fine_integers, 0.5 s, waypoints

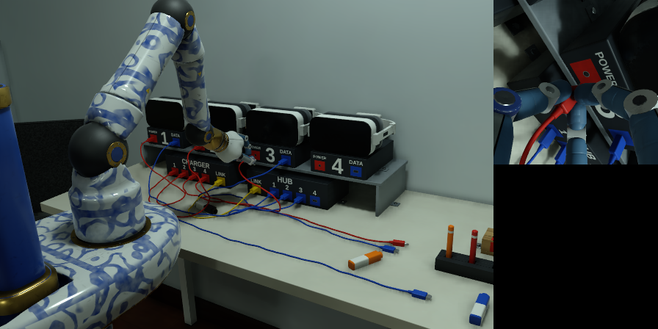R 647 83 133, 85 3 -52, 30 -85 44, 7, tips 0 -13 145, 7 4 142, -12 8 146. Base. Camera -521 -792 612, 75 57 -33, 58 -81 -6
64746,8302,13274,24423,7210,13861,720,0,-1301,14519,674,356,14246,-1183,777,14558,0,0,0

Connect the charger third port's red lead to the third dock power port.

66185,8341,13385,24429,7690,14095,0,0,-795,14302,698,357,14245,-767,70,14243,-5,-8,0
